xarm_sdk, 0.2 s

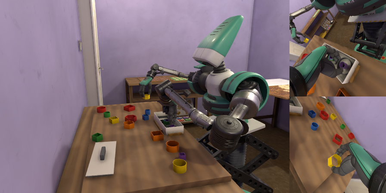R 401 -469 923, 1 1 -100, 87 49 1, 42, tips 15 16 124, 23 74 125, 6 73 125, -10 43 56, -22 41 51. L 367 43 903, 0 1 -100, 50 87 0, 30, tips 15 -24 124, 24 -69 126, 7 -69 125, -10 -41 60, -22 -40 54. Base. Camera 681 980 1282, -18 -95 -24, -98 19 -3
right.set_servo_cartesian([401.3, -468.8, 922.9, 179.2, 0.0, 119.4])
right.set_gripper_position(373)
right.move_thumb(14.7, 16.5, 124.3)
right.move_index(23.5, 73.7, 125.3)
right.move_middle(6.3, 73.5, 125.4)
right.move_ring(-10.2, 42.7, 56.0)
right.move_little(-21.9, 41.4, 50.8)
left.set_servo_cartesian([367.5, 43.4, 902.8, 179.8, -0.4, 150.0])
left.set_gripper_position(264)
left.move_thumb(14.8, -24.0, 124.3)
left.move_index(24.1, -68.9, 125.6)
left.move_middle(6.7, -68.9, 125.5)
left.move_ring(-10.1, -40.7, 59.6)
left.move_little(-22.0, -40.1, 54.1)
base.move(0.0, 0.0, 0.0)

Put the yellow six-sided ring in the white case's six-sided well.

right.set_servo_cartesian([401.4, -468.7, 922.4, 179.2, 0.0, 119.4])
right.set_gripper_position(244)
right.move_thumb(16.0, 28.1, 123.3)
right.move_index(23.3, 68.9, 124.8)
right.move_middle(6.2, 67.7, 124.0)
right.move_ring(-10.6, 42.2, 56.5)
right.move_little(-21.5, 41.4, 50.7)
left.set_servo_cartesian([367.7, 43.3, 917.5, 179.9, -0.4, 150.0])
left.set_gripper_position(266)
left.move_thumb(15.0, -24.0, 124.3)
left.move_index(24.1, -69.3, 125.6)
left.move_middle(6.6, -69.1, 125.5)
left.move_ring(-10.4, -40.5, 63.8)
left.move_little(-21.1, -39.4, 57.0)
base.move(0.1, 0.0, 0.0)
